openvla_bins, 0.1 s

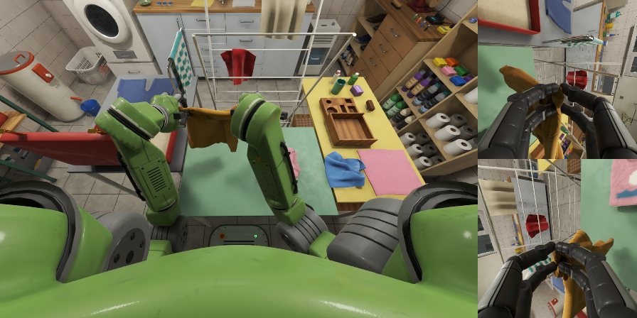R 33 -164 516, 1 -40 92, -5 92 40, 0, tips 19 -9 145, 18 5 144, -18 8 144, -18 -7 145. L -191 -160 512, 0 -40 92, 4 -92 -40, 0, tips 18 10 144, 18 -6 143, -18 -6 143, -18 10 144. Base. Head 0 62. Camera 1596, 0 -47 -88

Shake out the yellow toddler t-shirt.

127 122 118 136 128 125 0 128 128 128 128 128 128 128 128 128 128 128 128 127 121 118 138 128 127 0 128 128 128 128 128 128 128 128 128 128 128 128 128 128 128 128 128
